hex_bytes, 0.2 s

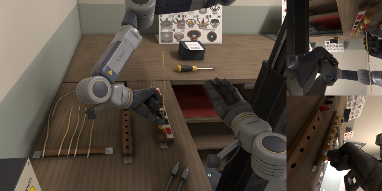R 67 424 507, 76 61 -22, 28 0 96, 0, tips 14 37 125, 16 58 126, 7 45 63, -10 43 56, -22 42 51. L 187 297 497, -46 -46 76, -39 -66 -64, 0, tips 15 -41 123, 22 -51 126, 4 -50 125, -12 -51 122, -27 -53 109. Base. Camera 493, 2 56 83, 100 -3 0

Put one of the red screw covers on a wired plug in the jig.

80B810819AC77FAA31FFF8008008008008008008008008008008008008008008007FE8057F7800800800FFF800800800800800800800800800800800800800800800800800800
